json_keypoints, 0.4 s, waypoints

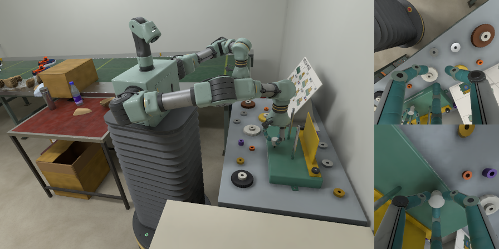R 578 80 96, 0 0 -100, -50 87 0, 28, tips 0 -22 146, 19 10 146, -19 10 146. L 367 328 190, -1 0 -100, -9 100 0, 39, tips 0 28 146, 24 -14 147, -24 -14 147. Base. Camera 590 -799 736, -38 75 -54, 92 39 -10
{"right": {"points": [579.0, 79.4, 216.4, 590.3, 58.9, 96.3, 566.6, 100.3, 96.5], "thumb": [0.0, -21.9, 145.9], "index": [19.3, 10.4, 145.6], "middle": [-19.3, 10.0, 145.6]}, "left": {"points": [367.4, 327.9, 309.8, 364.0, 357.7, 189.8, 369.2, 298.5, 189.7], "thumb": [0.0, 27.7, 146.1], "index": [24.0, -13.8, 146.7], "middle": [-23.9, -14.1, 146.8]}, "base": [0.0, 0.0, 0.000]}

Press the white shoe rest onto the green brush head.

{"right": {"points": [578.6, 79.7, 201.0, 586.3, 65.8, 80.9, 570.1, 93.9, 81.0], "thumb": [0.0, -13.6, 142.7], "index": [11.5, 5.2, 142.4], "middle": [-11.4, 4.2, 142.1]}, "left": {"points": [367.2, 328.0, 309.8, 363.9, 357.9, 189.9, 369.1, 298.5, 189.7], "index": [23.8, -13.6, 146.1], "middle": [-24.1, -14.3, 146.9]}, "base": [-0.1, 0.0, 0.000]}
